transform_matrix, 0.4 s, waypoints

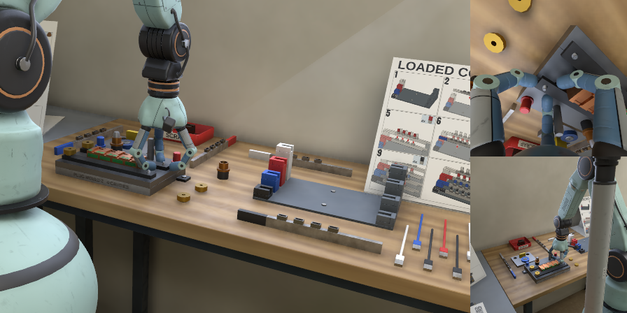R 381 -18 28, 1 1 -100, -12 99 1, 31, tips 0 -26 132, 19 11 132, -20 9 132. Base. Camera -483 -500 381, 89 34 -31, 37 -92 7
matrix: -0.993 -0.116 0.008 0.381 -0.116 0.993 0.007 -0.018 -0.009 0.006 -1.000 0.028; gripper: 0.031; thumb: 0.000 -0.026 0.132; index: 0.019 0.011 0.132; middle: -0.020 0.009 0.132
base: 0.000 0.000 0.000

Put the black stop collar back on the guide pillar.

matrix: -0.996 -0.087 0.008 0.381 -0.087 0.996 0.007 -0.019 -0.009 0.006 -1.000 0.041; gripper: 0.034; index: 0.021 0.012 0.132; middle: -0.022 0.011 0.132
